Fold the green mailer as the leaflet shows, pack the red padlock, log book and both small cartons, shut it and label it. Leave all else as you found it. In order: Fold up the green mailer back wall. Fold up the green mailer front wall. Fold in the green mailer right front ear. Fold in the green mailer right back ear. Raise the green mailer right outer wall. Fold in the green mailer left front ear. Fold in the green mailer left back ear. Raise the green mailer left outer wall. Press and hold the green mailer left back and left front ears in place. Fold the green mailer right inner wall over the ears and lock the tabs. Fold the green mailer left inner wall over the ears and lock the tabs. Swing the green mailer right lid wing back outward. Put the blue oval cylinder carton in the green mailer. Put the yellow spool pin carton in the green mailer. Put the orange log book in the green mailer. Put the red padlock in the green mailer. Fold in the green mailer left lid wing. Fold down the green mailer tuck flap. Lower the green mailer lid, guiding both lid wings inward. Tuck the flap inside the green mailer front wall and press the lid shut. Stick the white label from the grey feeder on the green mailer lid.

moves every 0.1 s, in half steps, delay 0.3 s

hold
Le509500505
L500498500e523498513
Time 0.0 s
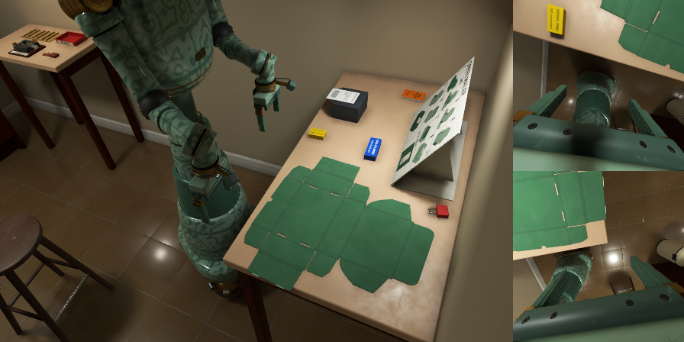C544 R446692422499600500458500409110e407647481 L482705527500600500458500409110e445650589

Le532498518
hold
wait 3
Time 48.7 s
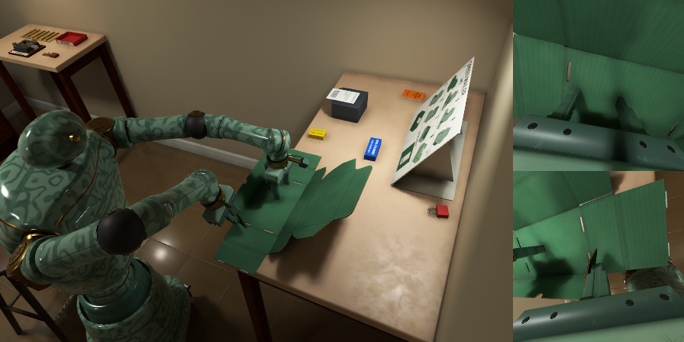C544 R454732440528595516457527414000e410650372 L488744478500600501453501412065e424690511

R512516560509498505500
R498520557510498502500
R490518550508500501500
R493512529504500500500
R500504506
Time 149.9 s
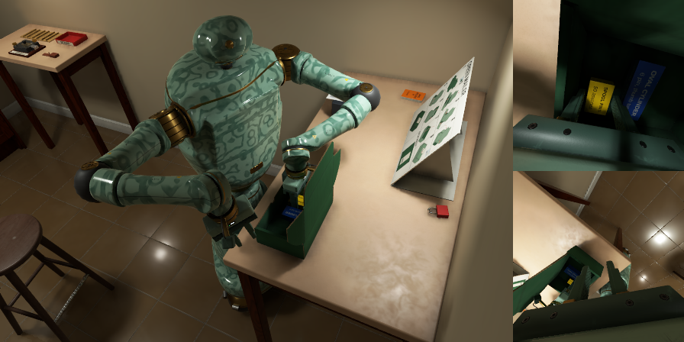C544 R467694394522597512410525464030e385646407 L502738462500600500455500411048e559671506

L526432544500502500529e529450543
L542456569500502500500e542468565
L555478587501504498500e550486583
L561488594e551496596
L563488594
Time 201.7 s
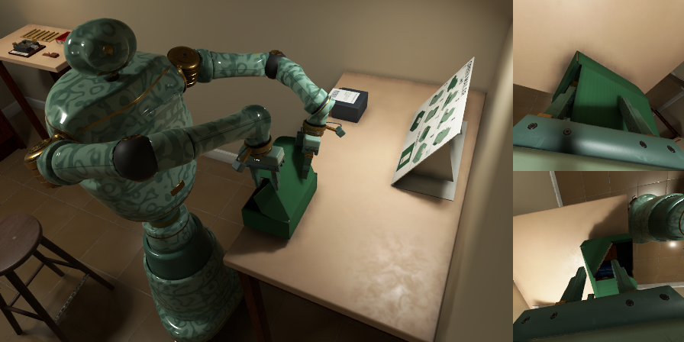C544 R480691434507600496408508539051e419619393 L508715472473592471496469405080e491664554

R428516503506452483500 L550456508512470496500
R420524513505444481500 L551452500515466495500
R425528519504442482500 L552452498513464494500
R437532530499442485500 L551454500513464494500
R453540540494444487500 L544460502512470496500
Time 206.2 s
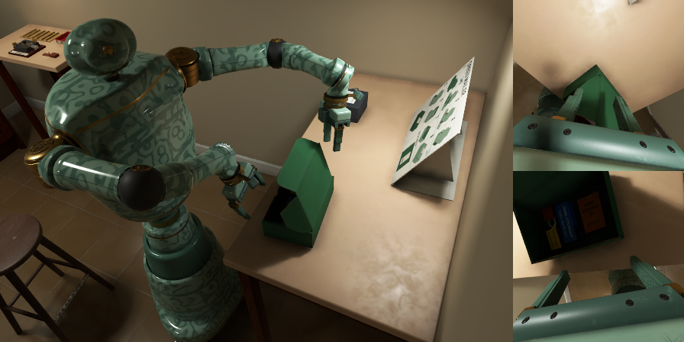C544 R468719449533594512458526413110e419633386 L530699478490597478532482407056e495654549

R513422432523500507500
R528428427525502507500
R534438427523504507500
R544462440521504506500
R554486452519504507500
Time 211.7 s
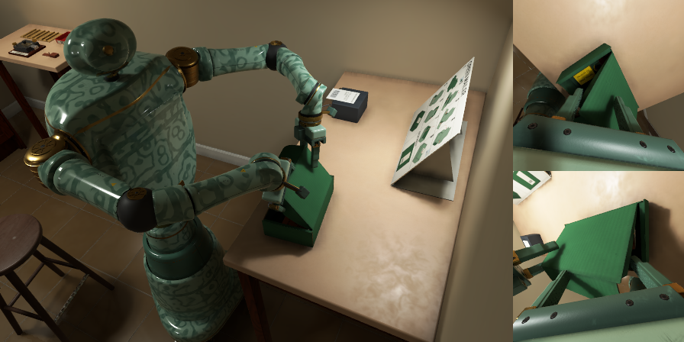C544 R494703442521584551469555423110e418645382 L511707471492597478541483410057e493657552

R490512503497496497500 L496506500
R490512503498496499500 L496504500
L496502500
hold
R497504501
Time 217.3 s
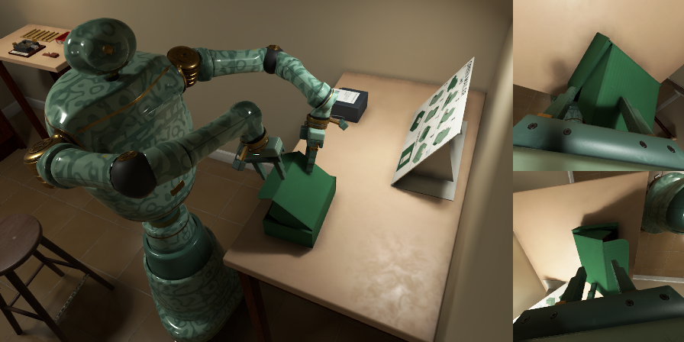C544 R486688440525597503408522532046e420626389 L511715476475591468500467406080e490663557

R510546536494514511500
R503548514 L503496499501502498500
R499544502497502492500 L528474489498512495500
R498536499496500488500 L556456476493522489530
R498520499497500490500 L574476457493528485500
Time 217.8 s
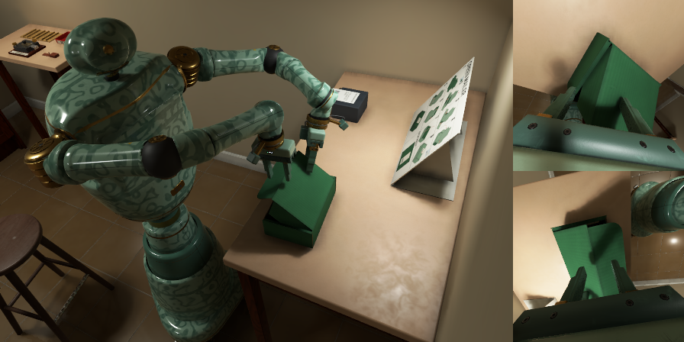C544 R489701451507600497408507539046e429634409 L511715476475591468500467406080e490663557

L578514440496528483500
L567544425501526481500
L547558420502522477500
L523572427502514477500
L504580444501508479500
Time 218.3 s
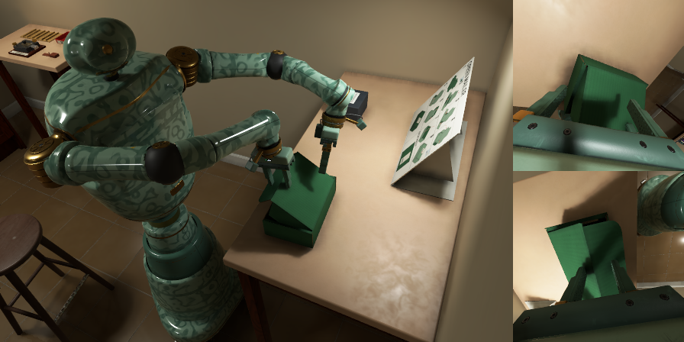C544 R489708451513599495409514540046e429637408 L525712468477592469479464409110e494663543

L489576472501504485500
R499500502 L481562495
L485536505
L492512503
hold
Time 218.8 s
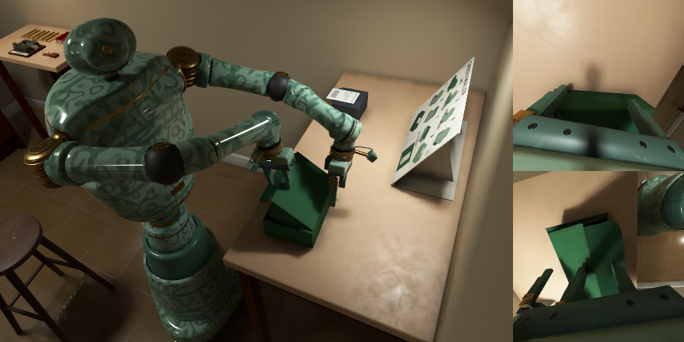C544 R489708451512599495409514540046e429637408 L530729452488596473462470412110e494671525

hold
R498502499 L495498502
R496504499 L492498503
R498508499497500492500 L492498503
R500508500493500485500
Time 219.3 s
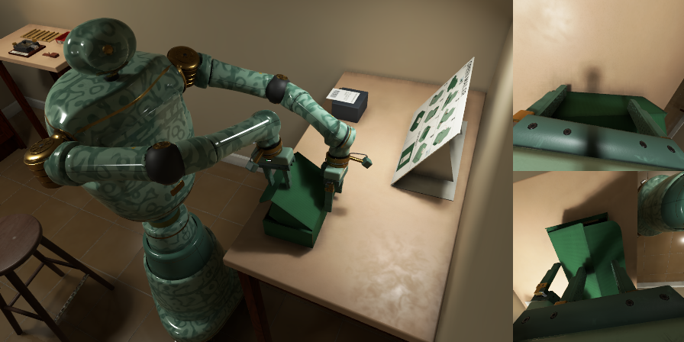C544 R489708451512599495409514540046e429637408 L528734453489596473462471412110e493674527

R503508499491500479500
R503508497490500477500
R503510497488500474500
R505510498489500472500
R510512495490500475500
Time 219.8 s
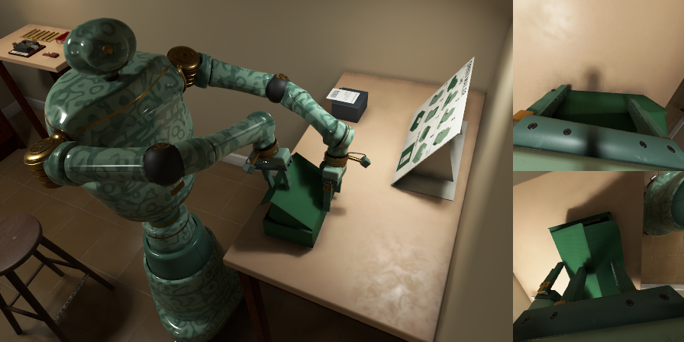C544 R489710451523597490411525539046e429636406 L527734453489596473462471412110e493674528

R514516492490500481500
R513520494493500489500 L500500500
R510520495
R503522497
R498526499
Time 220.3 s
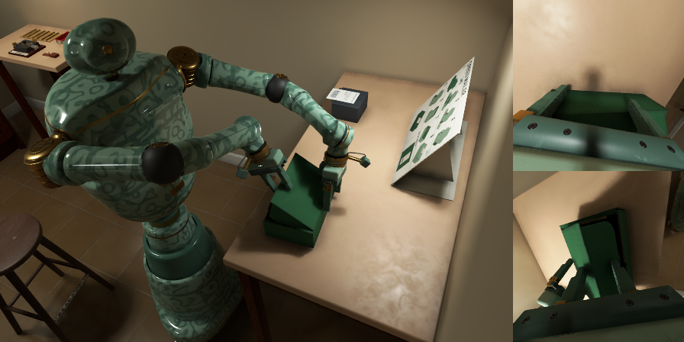C544 R491713450541589482418545536046e429636406 L527734453489596473462471412110e493674528

R493528502
R492524503
R495516502
R496510500501500503500
R492508503506500513500
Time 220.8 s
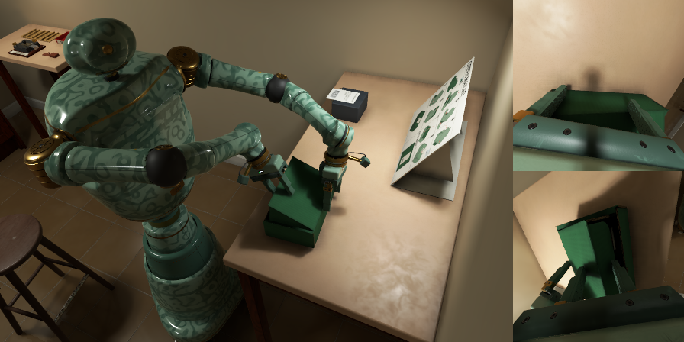C544 R491718450543588481419547535047e429639407 L527734453489596473462471412110e493674528

R485508505510500523509 L500494500
R480510507513500528500 L505468498
R480510507511500528511 L512438496500498500460
R482514508510500525500 L507412503500494500460
R486516508509500521504 L499404515501486503460
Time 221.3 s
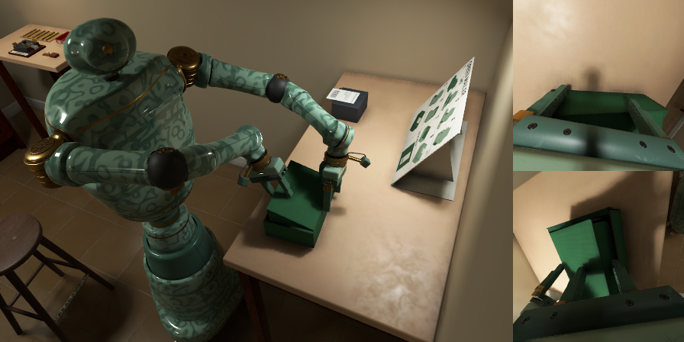C544 R489721451537592484416540537057e429641407 L527734453489596473462471412110e493674528

R489518507 L491432535502468505460
R492520503 L487466553502450505460
R495520502 L485492563502440507500
R497518501 L486502565502438507500
R497514501 L486506565503440508500
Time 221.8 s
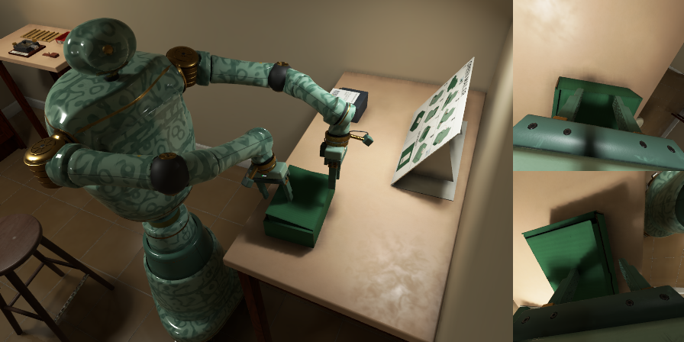C544 R486725452519598492410521539073e429646407 L528715458492596472478471407028e495664538

R497512501 L485504563503440508500
R498510499 L485504563501440509500
R500510500 L486506565502440507500
L486506565503440508500
R498502499 L487504563503438508500
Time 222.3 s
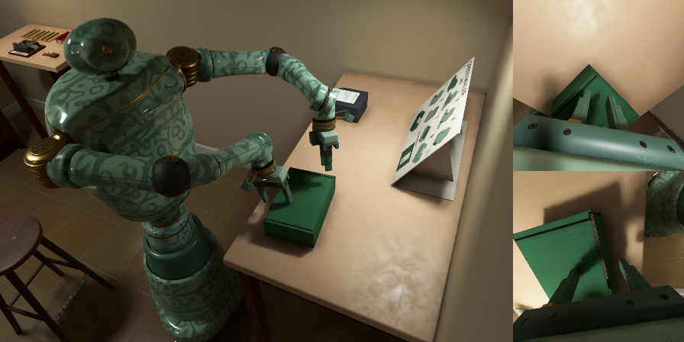C544 R486728453519598492410521539072e429647408 L525715473502596473526473407029e492662553

R499478497 L487506563502438507500
R495450492500500500462 L487504562502444507500
R483430470497500486500 L490502539502464505500
R469428446495500473500 L494500515501486503500
R461432428494498464500e457438405
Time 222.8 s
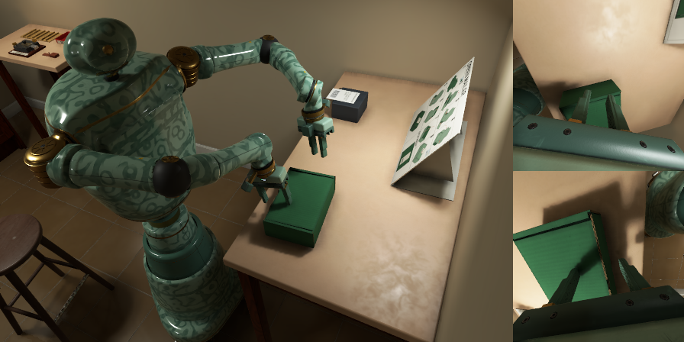C544 R486727452520598491410521539072e429647407 L521716489510597478573478435029e486657568

R461438428494498464500e450446411
R472460455497500475500
R489484483
hold
hold
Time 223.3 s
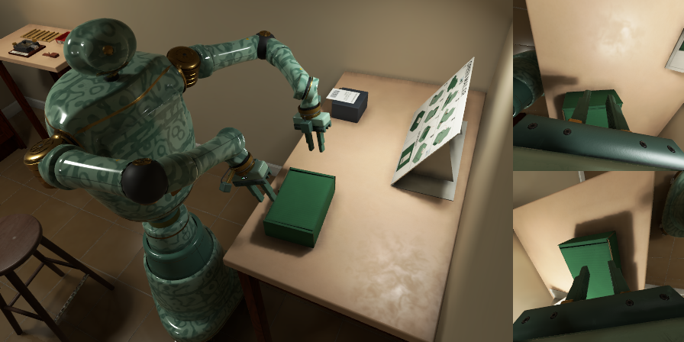C544 R478709438544589488419545537035e419630387 L520716494511597480583480447029e483656571

hold
hold
R497498501 L496498499
R497498501
hold
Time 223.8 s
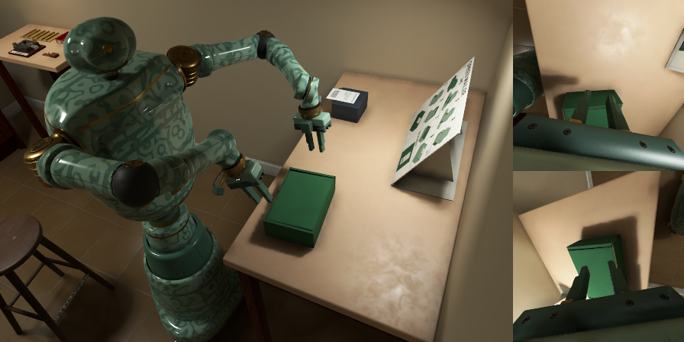C544 R477708437545588487420546537035e419630386 L520717495511597480583480447029e484656571

L498498499
hold
hold
B500500504
B498501516
B496502534
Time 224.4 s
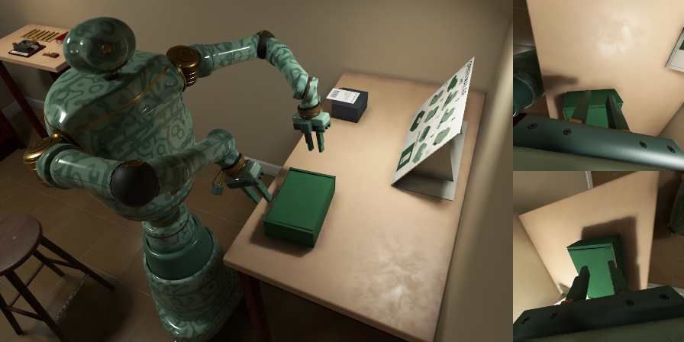C544 R477708437545588487420546537035e419630386 L520716494511597480583480447029e484656571

B494503550
B493503562
B492504567
B492504567
B493504561
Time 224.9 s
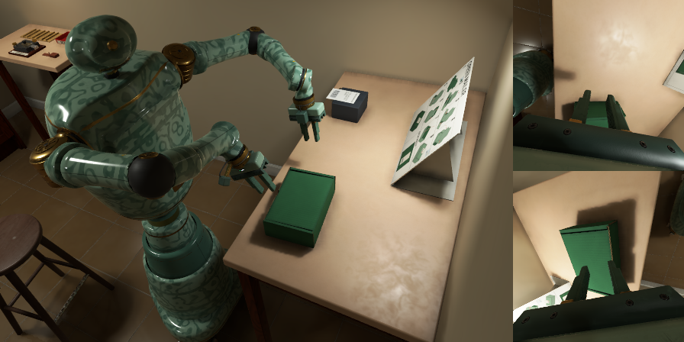C544 R481708453546588494415546526035e430630395 L516716515514597482589480459029e470656586

B494503551
B495502536
B498501518
hold
hold
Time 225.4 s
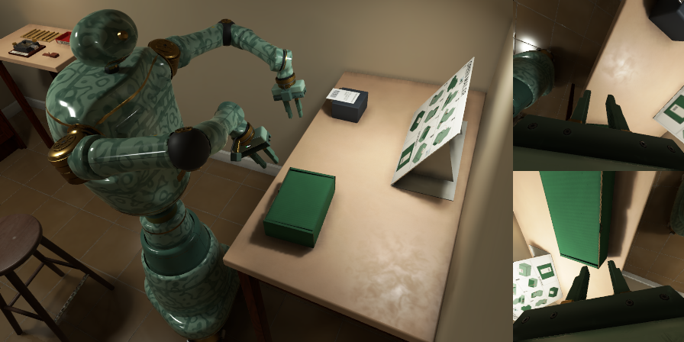C544 R482708478547588503412546509035e445630411 L504716546517597485595480477029e445656606

hold
hold
hold
hold
hold
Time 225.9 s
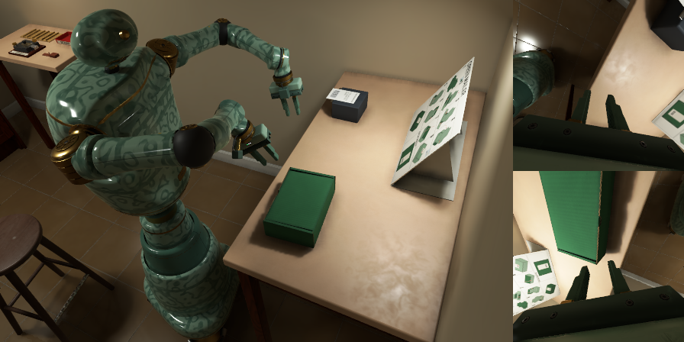C544 R483708479547588503412546508035e445630412 L504716547517597485595480478029e444656607

hold
Le496516500
Le494530498
Le493538495
Le494538493
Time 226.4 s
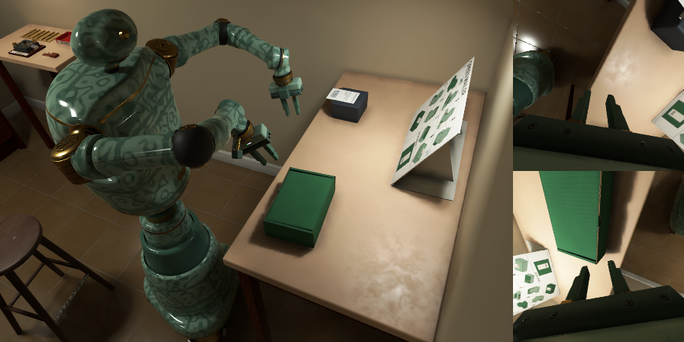C544 R483708479547588503412546508035e445630412 L504716547517597485595480478029e444656607

Le492542493
L499500502e493542491
Le494544487
Le493548485
Le493552480
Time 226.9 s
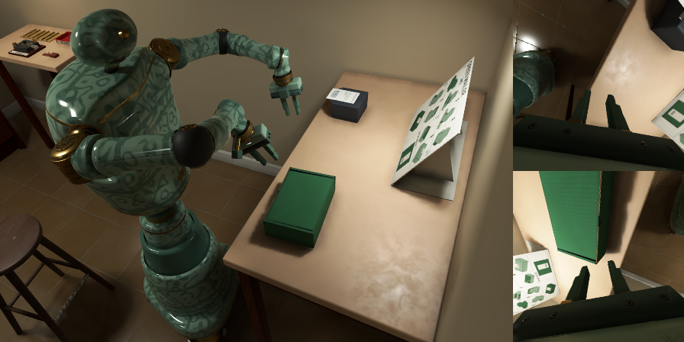C544 R483708479547588503412546508035e445630412 L504716547517597485595480478029e442667605

hold
L499500502e498516493
hold
hold
hold
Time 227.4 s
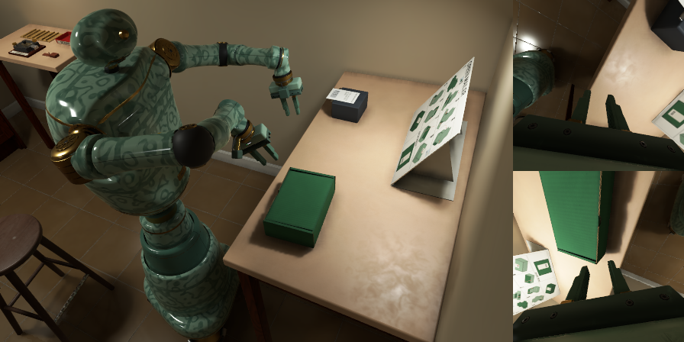C544 R483708479547588503412546508035e445630412 L504716547517597485595480478029e441676602

R502504456502502505494 L522502532497504486506
R505510414503504510500 L548506565494508472500
R505512391504506512500 L560506580492510465500
R505512391503506514500 L561506581492510465500e451506522
R507512391503506514500 L561506583492510465500e456514513
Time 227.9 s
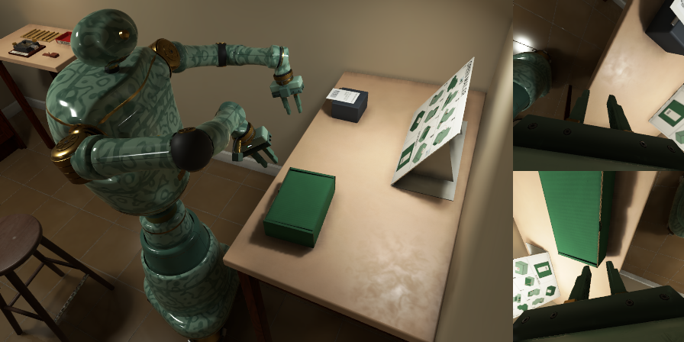C544 R483709473545589503411544509029e445630409 L507717551523596483594474476035e439677603

R506512393503506514500 L560508585492508465500
R504514393503506514500 L560508585493508463500
R504512393503506514500 L559506582493510463500
R506512393501508513500 L559504582493510463500
R508512394502508511500 L558504584492508465500
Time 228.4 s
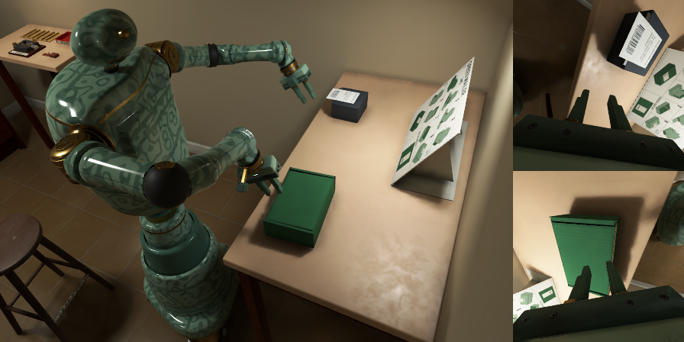C544 R485712442533594505407532516029e433632382 L524719574550582471577443472035e427680608

R506512393504506512500 L558506584492508465500
R506510400504506512500 L554506578494508466500
R503506435 L535504549496504477500
hold
hold
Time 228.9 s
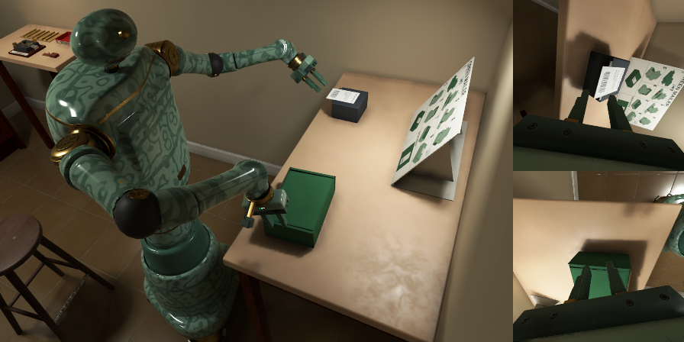C544 R486715417524597506405522521029e423634370 L538721593567563461556422471035e429686603

R499498502499500502500 L499498502501500498500
L500498500
R500500500500500500500
hold
hold
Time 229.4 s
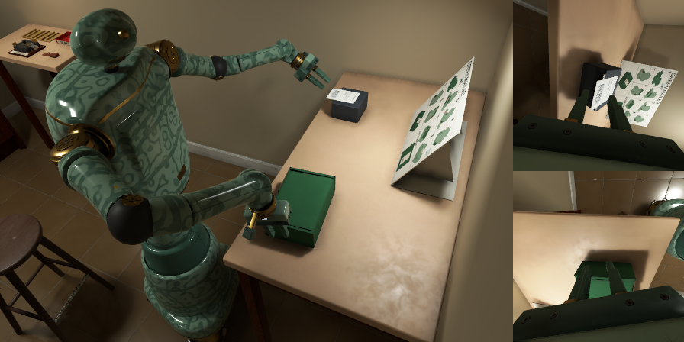C544 R486716412521598506404519523029e421635368 L541721597571557459550418471035e432688599

hold
hold
hold
R502498501 L499500502
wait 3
L512506490500502500500
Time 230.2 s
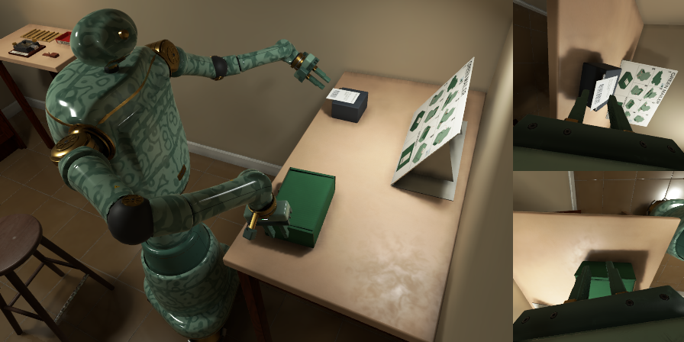C544 R486716412521597506405519523029e421635368 L541721597571557460550418471035e432688599

L522514481
L527518478500504500500
L525516484
L523512485
L519510488500500500483
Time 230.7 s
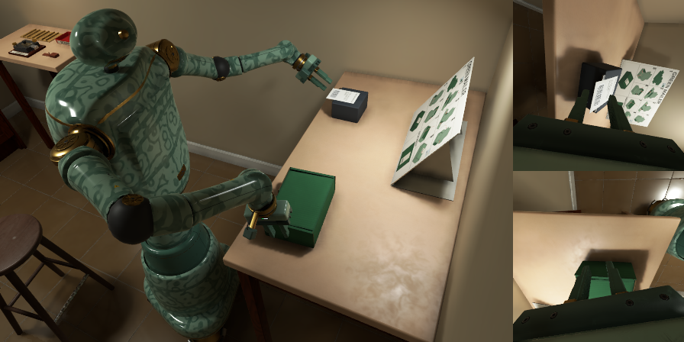C544 R487716412521597506405519523029e421635368 L544723595571557459549418471035e435689597

L512498492
L503490497500500500470
L500484500
L497492501
hold
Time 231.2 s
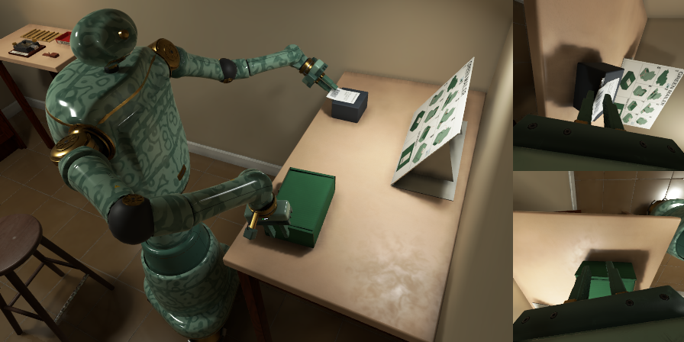C544 R487716412521598506405519523029e421635368 L549725591570557458549418470005e442688592

hold
hold
L503482499
L506464496
L508452495
